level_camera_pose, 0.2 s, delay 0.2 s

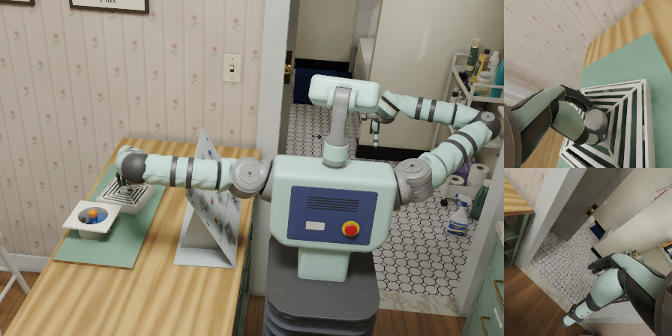R 469 935 1753, 0 100 0, 7 0 100, 81, tips 13 -10 103, 18 89 104, 3 90 105. L -391 1146 1698, 0 100 1, 55 1 -84, 46, tips 13 -11 105, 20 -69 105, 5 -71 105. Base. Camera 1207, 3 52 85, 100 -5 0
R617734688500600500507500600081t500500500i500500500m500500500 L402787675500600501555501416046t500500500i500500500m500500500 B500500500

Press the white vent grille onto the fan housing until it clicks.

L402788674500600501555501416047t500503500i500501500m500502500
